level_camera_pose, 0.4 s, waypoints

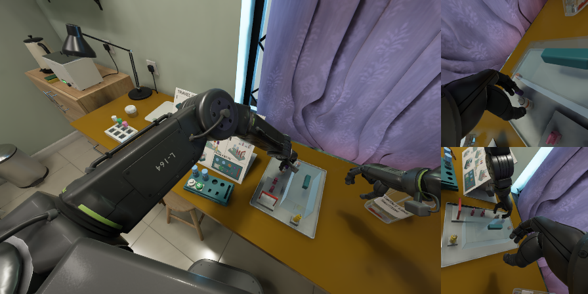R 380 406 202, 0 100 0, -24 0 97, 31, tips 12 18 104, 20 61 105, 6 61 105, -8 34 55, -18 32 50. L 272 553 378, 0 100 -1, -82 0 -57, 33, tips 13 -17 104, 20 -62 105, 5 -62 105, -8 -34 55, -18 -33 50. Base. Head 14 49. Camera 1369, 0 75 66, 100 0 0
R595601301500600500476500597031t500500500i500500500m500500500r500500500l500500500 L568638344500600499418500443033t500500500i500500500m500500500r500500500l500500500 B500500500 E500500

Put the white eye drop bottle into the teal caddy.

R595601301500600500476500597030t500499500l501500499 L568645345500600499418500443033t500501499 E499500
